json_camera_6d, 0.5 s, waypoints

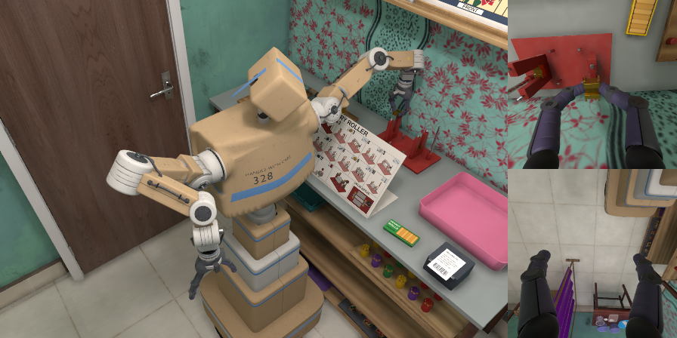R -120 336 1263, 1 72 69, 80 -42 42, 126, tips 0 -74 146, 0 74 147. L 656 -261 1942, 2 72 69, -58 -56 59, 16, tips 0 16 145, 0 -16 146. Base. Camera 1345, -2 -72 -69
{"right": {"position": [-0.120, 0.336, 1.263], "rotation": [-0.598, -0.550, 0.583, 0.801, -0.424, 0.422], "gripper": 0.126, "thumb": [0.000, -0.074, 0.146], "index": [0.000, 0.074, 0.147]}, "left": {"position": [0.656, -0.261, 1.942], "rotation": [-0.814, 0.413, -0.408, -0.580, -0.557, 0.595], "gripper": 0.016, "thumb": [0.000, 0.016, 0.145], "index": [0.000, -0.016, 0.146]}, "base": [0.000, 0.000, 0.000]}

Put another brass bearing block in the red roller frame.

{"right": {"position": [-0.121, 0.336, 1.263], "rotation": [-0.598, -0.550, 0.583, 0.801, -0.424, 0.422], "gripper": 0.126, "thumb": [0.000, -0.074, 0.146], "index": [0.000, 0.074, 0.147]}, "left": {"position": [0.657, -0.252, 1.953], "rotation": [-0.815, 0.416, -0.403, -0.579, -0.560, 0.593], "gripper": 0.001, "thumb": [0.000, -0.015, 0.126], "index": [0.000, 0.029, 0.114]}, "base": [0.000, 0.000, -0.001]}
